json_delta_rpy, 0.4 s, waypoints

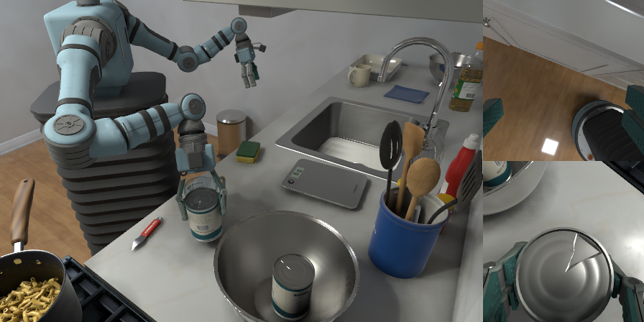R 272 -499 104, 3 -51 -86, -100 0 -4, 74. L 542 222 127, 23 -21 -95, -40 -91 11, 120. Camera 273 -1053 596, 13 82 -55, 98 -17 -2

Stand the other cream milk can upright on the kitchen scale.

{"right": {"position": {"x": 134.3, "y": 40.8, "z": 24.3}, "rotation": {"roll": -1.6, "pitch": -2.4, "yaw": 29.1}, "grip": 0.58}, "left": {"position": {"x": 0.1, "y": -0.1, "z": 0.0}}}
